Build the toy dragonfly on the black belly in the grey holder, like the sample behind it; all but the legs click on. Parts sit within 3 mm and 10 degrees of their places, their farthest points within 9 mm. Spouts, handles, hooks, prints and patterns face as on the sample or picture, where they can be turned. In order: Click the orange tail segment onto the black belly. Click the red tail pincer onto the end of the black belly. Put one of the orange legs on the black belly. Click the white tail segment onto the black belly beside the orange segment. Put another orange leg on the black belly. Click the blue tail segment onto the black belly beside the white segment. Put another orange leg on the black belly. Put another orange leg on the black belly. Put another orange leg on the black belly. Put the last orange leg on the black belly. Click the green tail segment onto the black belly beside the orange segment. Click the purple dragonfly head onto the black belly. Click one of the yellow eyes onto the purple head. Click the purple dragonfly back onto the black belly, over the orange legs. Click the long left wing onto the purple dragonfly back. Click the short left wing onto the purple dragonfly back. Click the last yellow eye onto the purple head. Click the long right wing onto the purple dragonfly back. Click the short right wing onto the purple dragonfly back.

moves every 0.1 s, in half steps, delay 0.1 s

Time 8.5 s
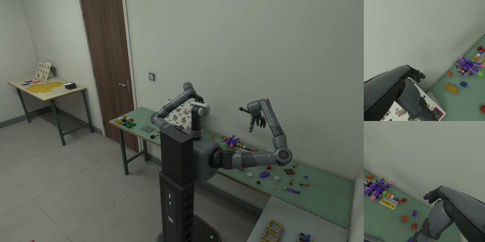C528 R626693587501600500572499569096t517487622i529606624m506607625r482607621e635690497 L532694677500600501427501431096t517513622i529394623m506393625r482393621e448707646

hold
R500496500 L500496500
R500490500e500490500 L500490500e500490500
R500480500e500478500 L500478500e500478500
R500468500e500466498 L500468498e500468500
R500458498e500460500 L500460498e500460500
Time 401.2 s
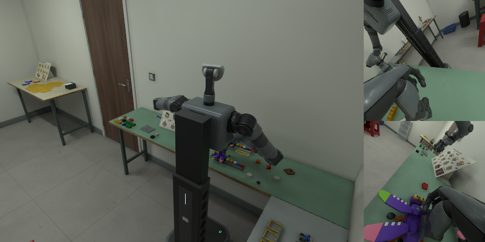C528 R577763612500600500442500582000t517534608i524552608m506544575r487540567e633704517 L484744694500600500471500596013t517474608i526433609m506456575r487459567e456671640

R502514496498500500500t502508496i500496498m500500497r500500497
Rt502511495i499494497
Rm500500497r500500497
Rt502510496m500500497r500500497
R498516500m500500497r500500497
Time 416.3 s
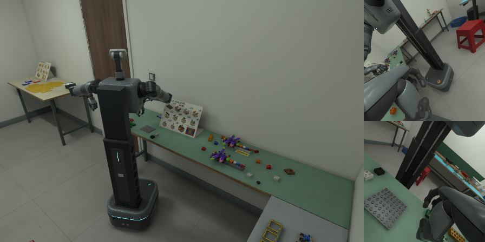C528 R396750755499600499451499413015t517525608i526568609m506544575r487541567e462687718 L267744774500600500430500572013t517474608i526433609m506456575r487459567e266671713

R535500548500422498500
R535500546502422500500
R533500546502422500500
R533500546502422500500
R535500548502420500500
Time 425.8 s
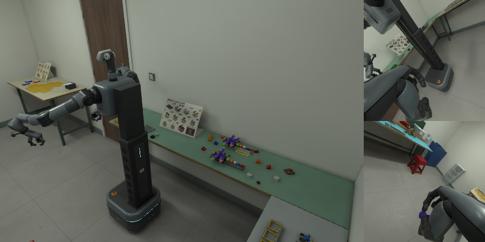C528 R291750728500600500400500501004t517532608i525558609m506545563r486543556e361639772 L219745608500600500404500471013t517474608i526433609m506456575r487459567e272671580

R502500502 L500498504
hold
R502500502
hold
hold
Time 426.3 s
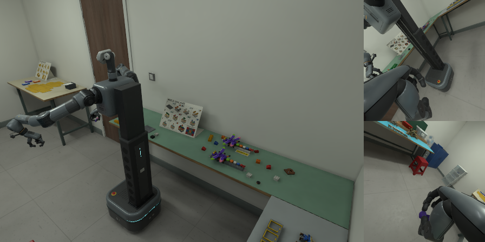C528 R290750727500600500400500500004t517532608i525558609m506545563r486543556e358639772 L220744606500600500405500469013t517474608i526433609m506456575r487459567e274671578

hold
Rt502510496
B497500500
B492500500
B486500500
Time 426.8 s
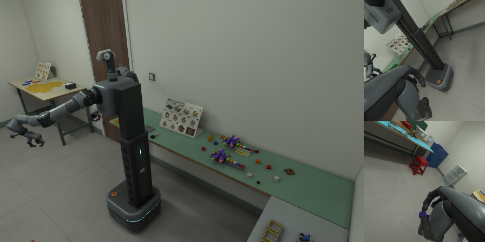C528 R291751727500600500400500500004t517532608i525558609m506545563r486543556e358639772 L220745606500600500405500469013t517474608i526433609m506456575r487459567e274671578

B480500500
B474500500
B468500499
B462500499
B457500499
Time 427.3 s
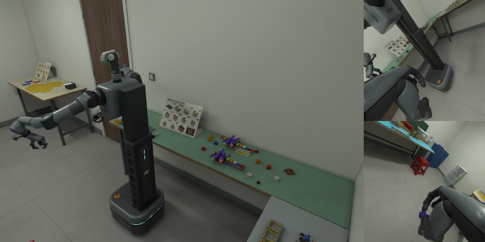C528 R301751719500600500400500500004t517532608i525558609m506545563r486543556e368639765 L230745598500600500405500469013t517474608i526433609m506456575r487459567e283671571

B452500499
B448500499
B444500498
B439500498
B436500498
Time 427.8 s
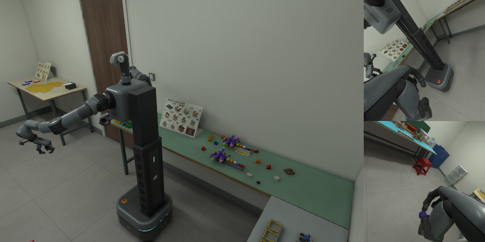C528 R324751702500600500400500500004t517532608i525558609m506545563r486543556e389639749 L252745582500600500405500469013t517474608i526433609m506456575r487459567e304671555

B433500498
B430500498
B428500498
B427500498
B426500498
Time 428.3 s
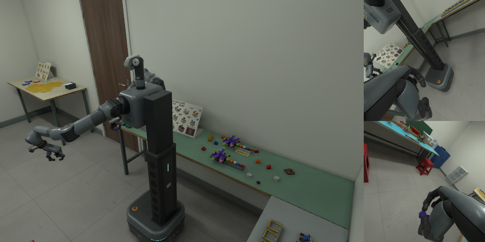C528 R353750680500600500400500501004t517532608i525558609m506545563r486543556e418639727 L281744560500600500405500470013t517474608i526433609m506456575r487459567e332671533

B425500498
B426500498
B426500498
B427500498
B428500498
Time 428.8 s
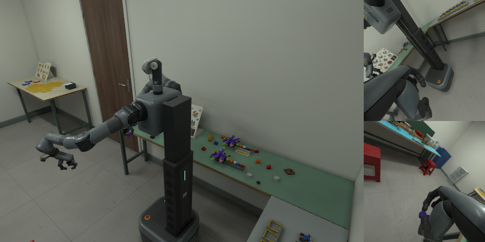C528 R386750656500600500400500501004t517532608i525558609m506545563r486543556e451639702 L313744536500600500404500471013t517474608i526433609m506456575r487459567e363671509

B431500498
B434500499
B436500499
B439500499
B443500498
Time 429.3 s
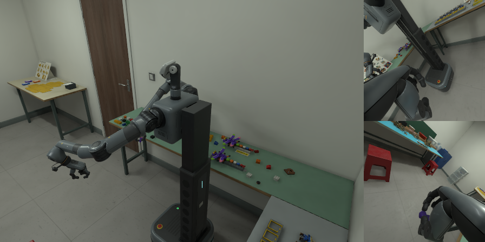C528 R414750634500600500400500502004t517532608i525558609m506545563r486543556e480639680 L341744514500600500404500471013t517474608i526433609m506456575r487459567e392671487

B448500498
B453500499
B458500499
B463500499
B468500499
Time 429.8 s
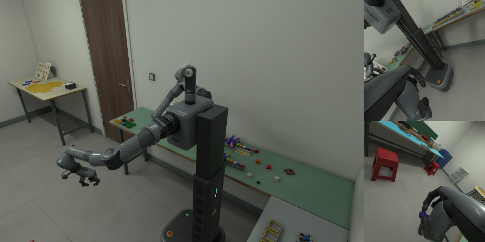C528 R435750618500600500400500502004t517532608i525558609m506545563r486543556e502639663 L361744499500600500404500471013t517474608i526433609m506456575r487459567e412671471

B474500499
B480500500
B487500500
B493500500
B498500499
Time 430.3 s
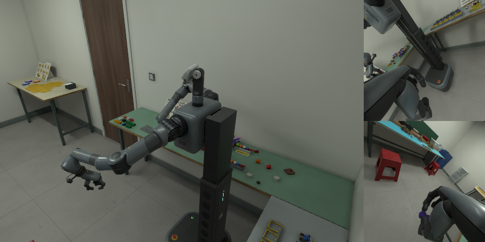C528 R444750611500600500400500503004t517532608i525558609m506545563r486543556e512639655 L370744492500600500404500472013t517474608i526433609m506456575r487459567e422671463

B500500495
B500500488
B500500480
L502498502 B500500473
R502500502 B500500466
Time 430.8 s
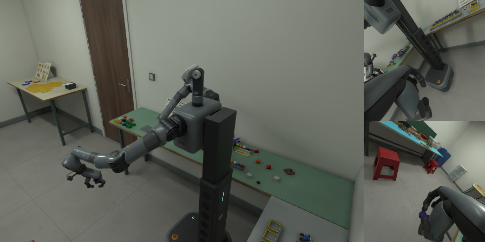C528 R448750615500600500400500508004t517532608i525558609m506545563r486543556e519639655 L368744501500600500403500477013t517474608i526433609m506456575r487459567e419671468

B500500459
R502500502 L500500502 B500500453
B500500448
B500500443
B500500438
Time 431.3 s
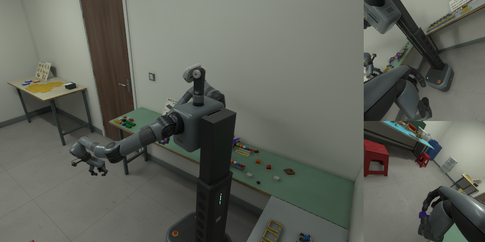C528 R462750627500600500403500523004t517532608i525558609m506545563r486543556e536639655 L364745527500600500400500492013t517474608i526433609m506456575r487459567e411671484

L500498502 B500500433
B500500428
R502500502 L502500502 B500500424
B500500421
B500500418
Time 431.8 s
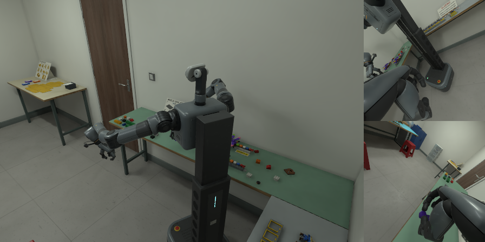C528 R489751642500600500412500548004t517532608i525558609m506545563r486543556e566639650 L368745570500600500402500518013t517474608i526433609m506456575r487459567e403671515

B500500415
B500500414
B500500414
B499500414
B499500413
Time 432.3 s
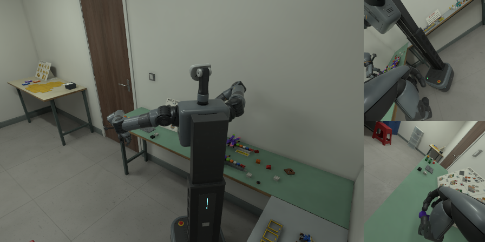C528 R524751649500600500431500573004t517532608i525558609m506545563r486543556e600639633 L387745618500600500412500548013t517474608i526433609m506456575r487459567e403671555

B500500414
B501500415
B500500417
B500500420
B500500424
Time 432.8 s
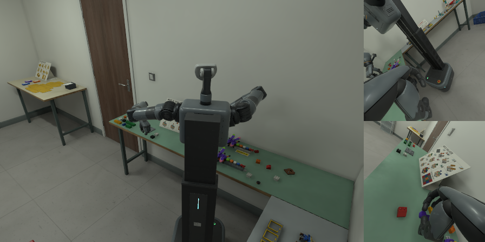C528 R560751645500600500457500590004t517532608i525558609m506545563r486543556e628639606 L421745658500600500431500573013t517474608i526433609m506456575r487459567e416671593

B500500427
B500500431
B500500436
B500500441
R498500500t503510495i499491495 L498500500 B500500446
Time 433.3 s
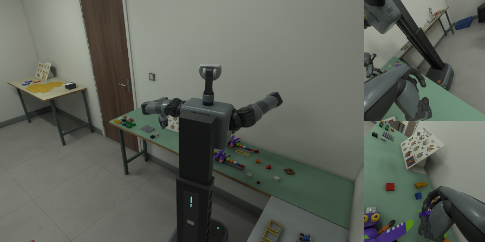C528 R588751634500600500482500598004t517532608i525558609m506545563r486543556e643639577 L456745682500600500452500588013t517474608i526433609m506456575r487459567e436671621

B500500452
B500500459
L498500498 B500500465
B500500472
B500500479
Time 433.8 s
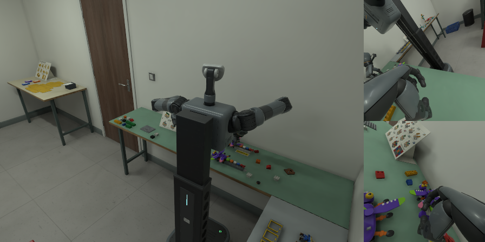C528 R603751623500600500498500600004t518532607i525558609m506545563r486543556e649639557 L481745691500600500467500594013t517474608i526433609m506456575r487459567e453671636

L498500500 B500500485
R498500502 L496500500 B500500492
hold
R498498500
hold
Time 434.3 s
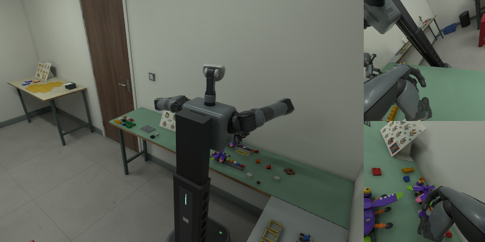C528 R606751620500600500501500600004t518532607i525558609m506545563r486543556e650639552 L486745693500600500471500596013t517474608i526433609m506456575r487459567e457671640

hold
hold
hold
R480500488500484500500
R456500477500468500500
R434500465500454500500
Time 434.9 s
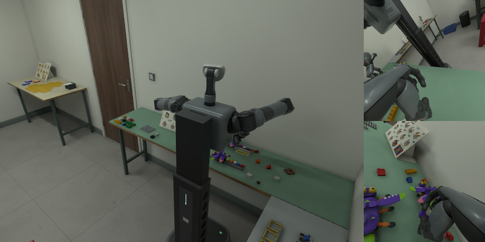C528 R603751619500600500493500600004t518532607i525558609m506545563r486543556e650638552 L486745693500600500470500596013t517474608i526433609m506456575r487459567e457671639

R423500459500444500500
R421512455500440500500e488504520
R430522461500446500500e490520520
R452536473498464502500e496538512
R476542486498482502500t500509496
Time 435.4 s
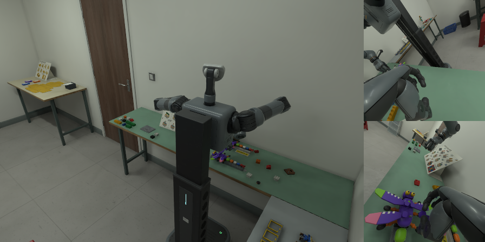C528 R584754609501600500448500585004t518532607i525558609m506545563r486543556e647639557 L486744693500600500470500596013t517474608i526433609m506456575r487459567e457671639

R492534496
R500516500
hold
R500500500
hold
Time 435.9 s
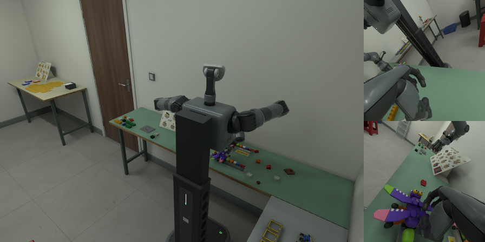C528 R582760608500600500444500583003t517532607i525558609m506545563r486543556e647645558 L486745693500600500470500596013t517474608i526433609m506456575r487459567e457671639

hold
R500502498500502500500
R498504498500504500500
R498506498
R500506500
R500508502
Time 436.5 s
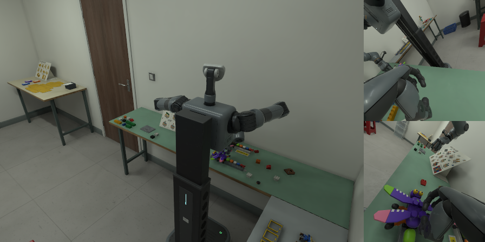C528 R582761607500600500446500584003t517532607i525558609m506545563r486543556e647647557 L486745693500600500470500596013t517474608i526433609m506456575r487459567e457671639

R500508504
R500506504
R500506504
R500506502
R500506498
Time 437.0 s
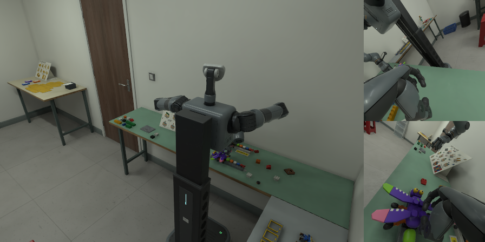C528 R582762608500600500445500584003t517532607i525558609m506545563r486543556e647649558 L486745693500600500470500596013t517474608i526433609m506456575r487459567e457671639

R500504498
R500502500
hold
hold
hold
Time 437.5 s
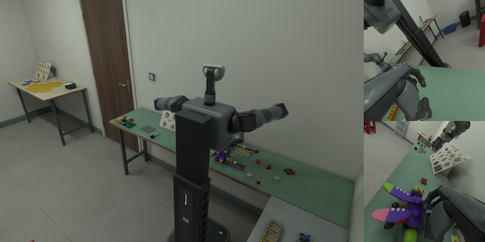C528 R582763608500600500446500584003t517532607i525558609m506545563r486543556e647649558 L486745693500600500470500596013t517474608i526433609m506456575r487459567e457671639

R500504500
hold
hold
Rt502507497i500493497
Rt501502499i500498499
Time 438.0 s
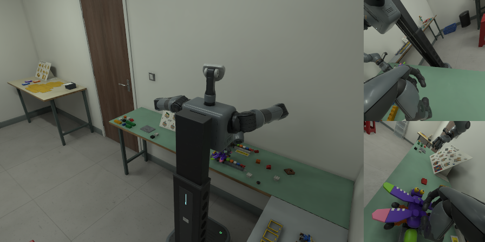C528 R582764608500600500446500584003t517532607i525558609m506545563r486543556e647650558 L486744693500600500470500596013t517474608i526433609m506456575r487459567e457671639

Rt500499500i500501500
Rt500498500i500502500
Rt500498500i500503500
Rt500497500i500504500
Rt500495500i501508501m500500502r500499502
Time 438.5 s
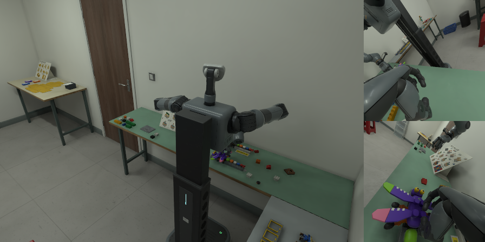C528 R582764608500600500446500584006t517530607i525559608m506545563r486543556e647650558 L486745693500600500470500596013t517474608i526433609m506456575r487459567e457671639

R500502500t500497500i501508501m500499506r500499505
Ri501508501m500500506r500497507
R500502500i501507502m500500506r500498507
Ri500507502m500500506r500499505
Rr500500503
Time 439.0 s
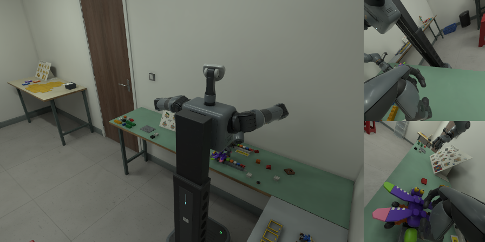C528 R582764608500600500446500584012t517527607i526565607m506545570r487540564e647650558 L486744693500600500470500596013t517474608i526433609m506456575r487459567e457671639

R498498502m500499504r500500502
R498492502i500505503
R498486502
R498488500i500501501
R500494498i500497499
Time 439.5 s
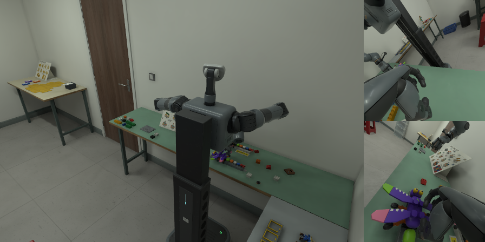C528 R582762608500600500446500584014t517527607i526570610m506543575r487540566e647648558 L486745693500600500470500596013t517474608i526433609m506456575r487459567e457671639

Ri499496499
hold
Rt500502500i500497499
Rt500503500i499495499
Rt500503500i499495500
